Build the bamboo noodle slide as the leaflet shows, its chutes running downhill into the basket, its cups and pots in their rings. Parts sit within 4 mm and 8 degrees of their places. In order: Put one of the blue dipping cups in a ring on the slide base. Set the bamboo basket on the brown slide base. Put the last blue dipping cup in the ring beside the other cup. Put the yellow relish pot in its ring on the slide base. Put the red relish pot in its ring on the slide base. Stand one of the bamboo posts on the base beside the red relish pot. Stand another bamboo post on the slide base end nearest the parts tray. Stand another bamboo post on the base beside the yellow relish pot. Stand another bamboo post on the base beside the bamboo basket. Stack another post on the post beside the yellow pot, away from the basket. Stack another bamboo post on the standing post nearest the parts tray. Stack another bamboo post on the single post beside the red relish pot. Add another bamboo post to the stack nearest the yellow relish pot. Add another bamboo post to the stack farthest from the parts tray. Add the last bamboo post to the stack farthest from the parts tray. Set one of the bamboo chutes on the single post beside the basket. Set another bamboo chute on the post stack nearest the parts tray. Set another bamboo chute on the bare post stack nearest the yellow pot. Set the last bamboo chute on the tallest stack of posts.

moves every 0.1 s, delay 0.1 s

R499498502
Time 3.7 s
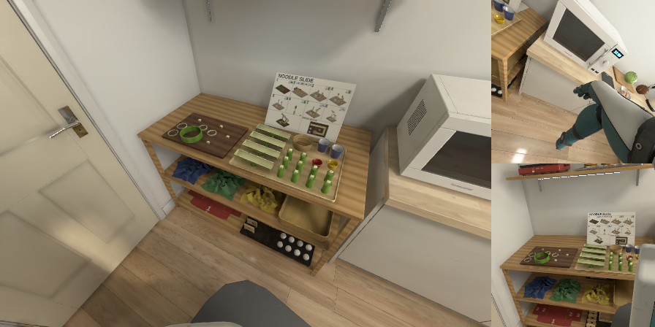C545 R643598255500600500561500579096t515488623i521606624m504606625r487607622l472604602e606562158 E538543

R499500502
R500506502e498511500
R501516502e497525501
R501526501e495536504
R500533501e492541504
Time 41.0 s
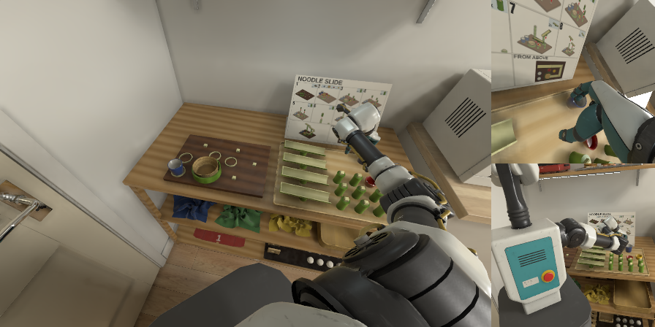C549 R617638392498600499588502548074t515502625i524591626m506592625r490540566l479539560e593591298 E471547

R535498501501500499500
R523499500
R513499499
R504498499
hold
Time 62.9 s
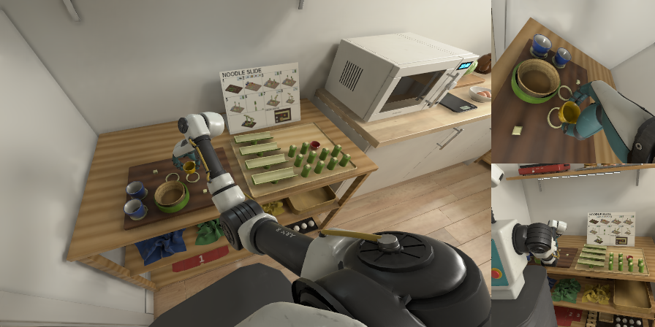C549 R447640365499600504400499503040t516517624i523572625m507571625r490543556l478542551e500611295 E471547

R500518499503500501500
R500518499502500500500
R500517499
R499514499501500500500
R499510499
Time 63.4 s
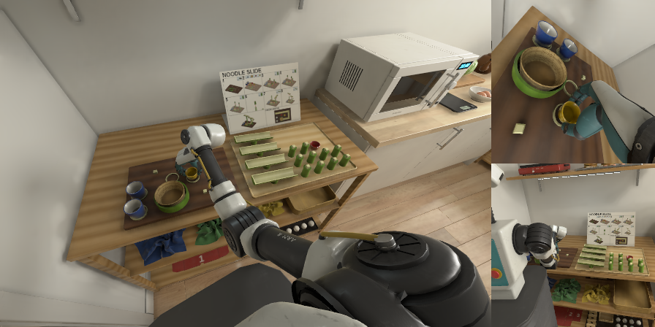C549 R447650365499600508400499503040t516517624i523572625m507571625r490543556l478542551e501614292 E471547

R500506499
R500503499
hold
hold
R500499498
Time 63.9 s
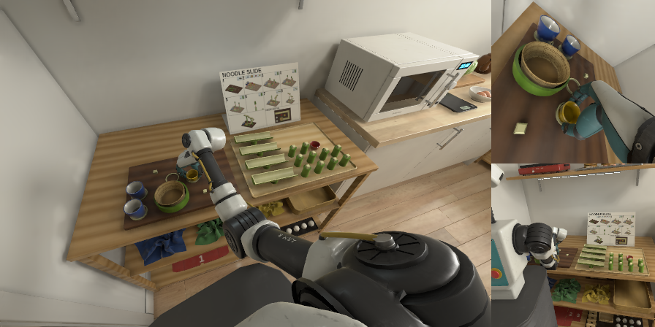C549 R447653365499600508400499503040t516517624i523572625m507571625r490543556l478542551e502615292 E471547

hold
hold
hold
Rt499507499i500498500m500496499
Rt500502500i500499500m500499500
Rt500499500i500501500m500501500
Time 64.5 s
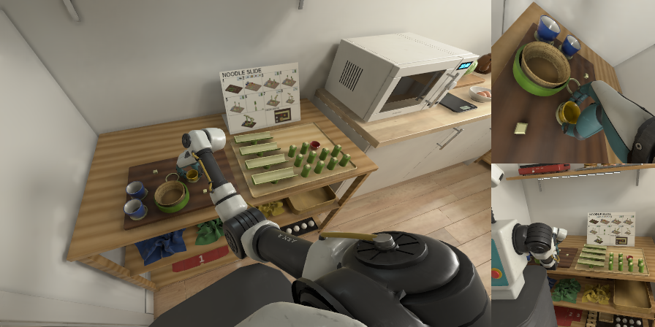C549 R447653365499600508400499503040t515517624i524573625m507571625r490543556l478542551e502615292 E471547

Rt501497500i500503500m500503500
Rt501495500i500505500m500505500
Rt500490500i500512500m500514500r500499502l501498502
Rt499494500i500510500m500511500r500498506l500499503
Ri500506500r500500505l500499504
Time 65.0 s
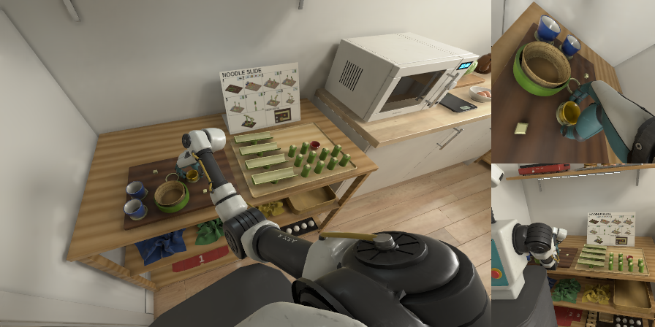C549 R447653365499600508400499503058t516509624i524582626m507582626r490542558l478541552e502615292 E471547

Rr500500503l500499503
Rr500500502l501498504
Rr500500502l501499504
Rr500500502l501499503
R499496499r500500502
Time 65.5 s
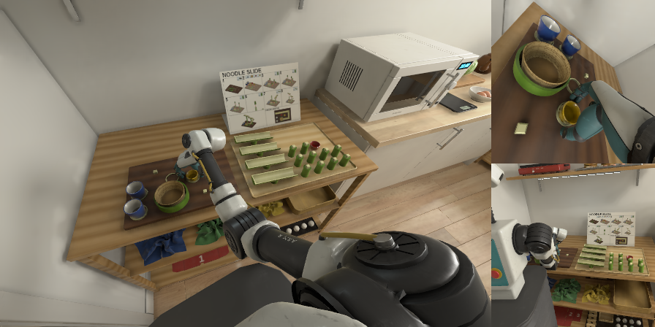C549 R447653365499600508400499503062t515508624i524585626m507585626r490541563l479539558e502615292 E471547

R499490499l500500501
R501483500500501500500r500499501
R507477502500503500500r500499501
R517474505500506500500
R533481511500512500500
